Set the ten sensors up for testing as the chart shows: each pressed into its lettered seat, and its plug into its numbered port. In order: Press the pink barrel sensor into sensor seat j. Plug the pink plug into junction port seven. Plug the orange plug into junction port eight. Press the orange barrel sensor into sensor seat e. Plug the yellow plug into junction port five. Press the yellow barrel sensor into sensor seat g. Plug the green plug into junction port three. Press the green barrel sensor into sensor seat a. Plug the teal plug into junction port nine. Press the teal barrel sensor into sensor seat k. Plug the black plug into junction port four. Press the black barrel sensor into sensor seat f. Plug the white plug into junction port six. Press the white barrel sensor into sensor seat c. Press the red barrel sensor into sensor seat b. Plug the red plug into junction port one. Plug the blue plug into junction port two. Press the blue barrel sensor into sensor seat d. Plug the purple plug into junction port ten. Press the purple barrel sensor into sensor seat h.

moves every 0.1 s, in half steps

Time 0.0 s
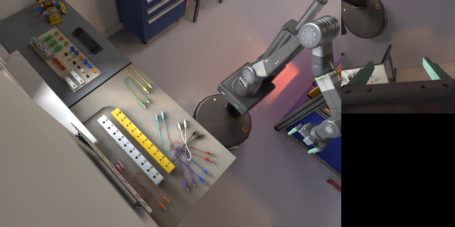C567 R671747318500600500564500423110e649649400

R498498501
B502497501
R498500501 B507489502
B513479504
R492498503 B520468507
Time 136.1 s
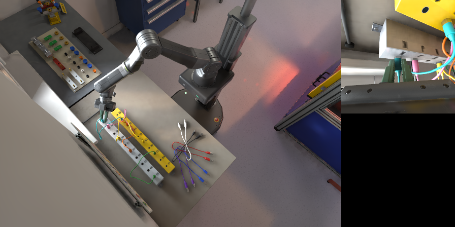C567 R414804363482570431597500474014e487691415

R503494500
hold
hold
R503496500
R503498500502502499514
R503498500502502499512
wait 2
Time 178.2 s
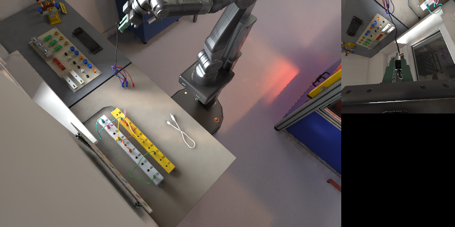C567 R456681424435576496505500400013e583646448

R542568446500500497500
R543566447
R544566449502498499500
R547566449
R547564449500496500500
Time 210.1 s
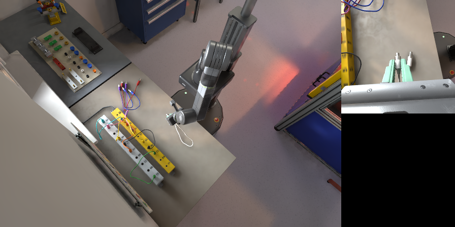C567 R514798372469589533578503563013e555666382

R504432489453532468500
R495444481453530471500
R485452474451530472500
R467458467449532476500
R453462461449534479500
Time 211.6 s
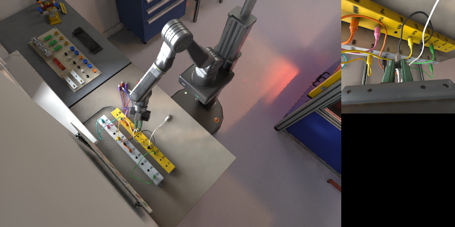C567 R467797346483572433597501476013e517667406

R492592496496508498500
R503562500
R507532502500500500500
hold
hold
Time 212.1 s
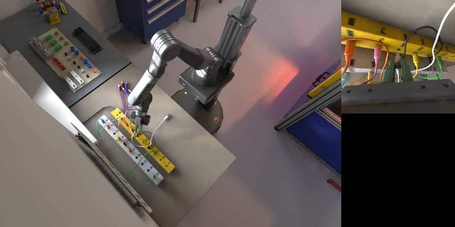C567 R466808345481571432596500474013e505678402

hold
hold
hold
R506500498
hold
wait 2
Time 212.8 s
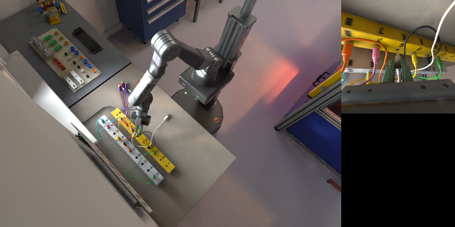C567 R466809345481571432596500474013e506678401

R502504499
R502512499
R502514499
R501512502
R501510502
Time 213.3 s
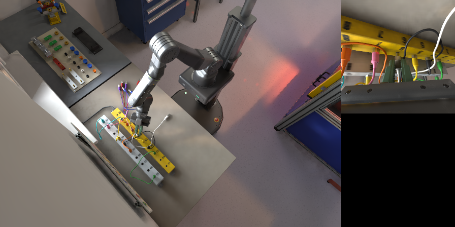C567 R466811345481571432596500474013e504680401

R501512502
hold
R501506502502500499500
hold
hold
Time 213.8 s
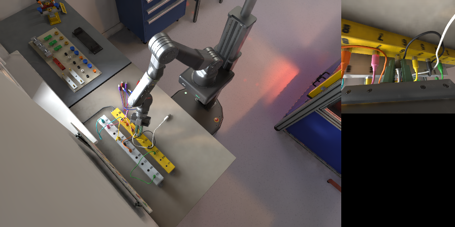C567 R466812345482571432597500474013e503681400

R501510502
R501516502
R501518502
R501518502
hold
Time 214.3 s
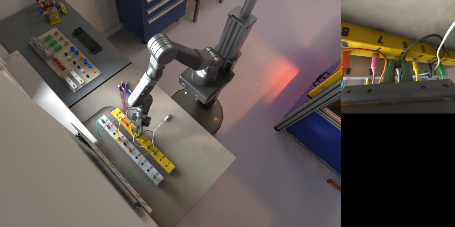C567 R466814345482571432597500474013e501682400

R501512502
R501506502
R501498502
R501496502
hold
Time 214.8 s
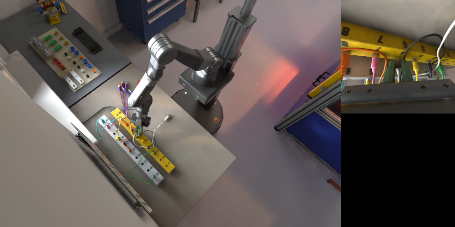C567 R466814345482572432597500474013e502681400

hold
R501496502500500500515
hold
hold
hold
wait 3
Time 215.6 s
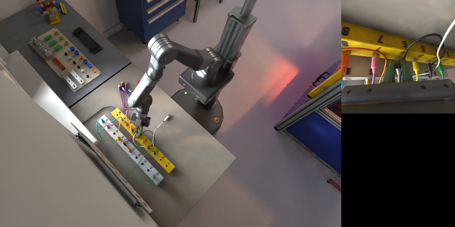C567 R466813345482572433597499474019e502681400

hold
hold
hold
R506486511
R509460528
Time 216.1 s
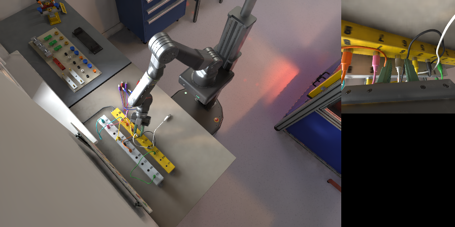C567 R467811346482572433597499474028e503680401

R515428544
R522402551498500497500
R533400540498496487500
R543416517497494472500
R552438503500494460500
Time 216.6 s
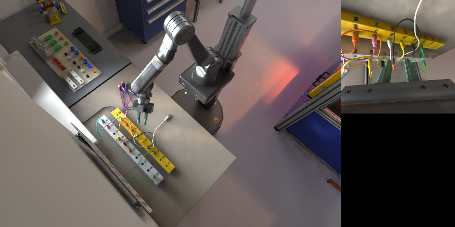C567 R475789355493572431596486476028e518664412

R557450502508494454500
R559464508519494453500
R559480515528496451500
R560500522538498451500
R558516524548498454500
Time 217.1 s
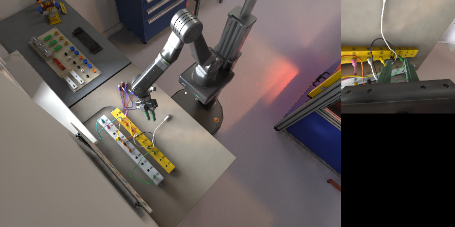C567 R488783358525580446585455473028e525660412

R555530526556498458500
R551538527561500464500
R543544527563500470500
R541548527565498476500
R535550526568498484500
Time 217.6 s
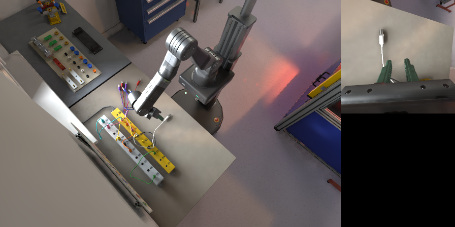C567 R501794366553585498569455443028e521669397

R531548527568498491500
R523546527569498498500
R517546525569498505500
R510550520559498508500
R506556515539498508500
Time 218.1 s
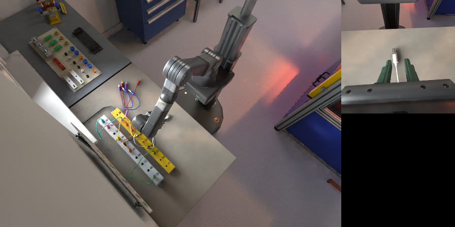C567 R506807372552573545570495429028e519686376

R504546509519498505500
R504522505507500502500
hold
hold
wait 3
R498498501
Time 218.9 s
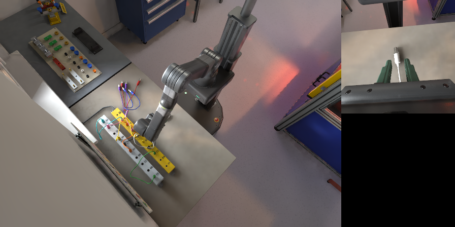C567 R506812373550571549570500429028e518692371

hold
R500500503
hold
hold
R521522527500492500500
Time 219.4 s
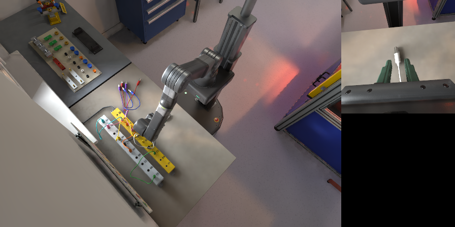C567 R506812373550571549570500429028e517692372

R539546548500488500500
R533550537500492500500
R512538513
R501526502
R500514500500500500472
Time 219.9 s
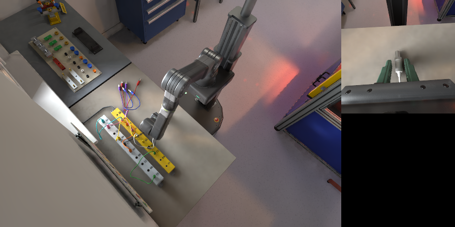C567 R511822379548571552574500433028e517697368

R501504502
R501500502
hold
hold
hold
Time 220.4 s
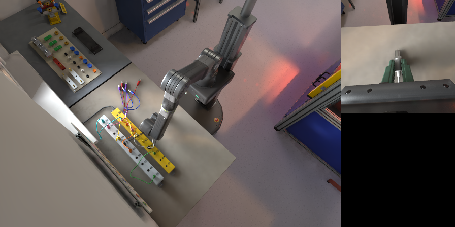C567 R511823379548570552574500433014e517697367

R501496502
R501486502
R501470502
R501450502
R501440502
